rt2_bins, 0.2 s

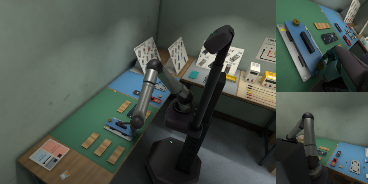R 320 310 49, -1 1 -100, 44 -90 -1, 21, tips 15 22 125, 15 71 126, 6 44 69, -10 40 61, -22 40 55. Base. Camera 15 1042 1012, 29 -73 -62, -91 -40 5

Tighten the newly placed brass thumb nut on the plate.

0 128 128 128 128 127 208 201 128 128 128 128 128 128 128 128 128 128 128 129 127 129 128 128 128 128
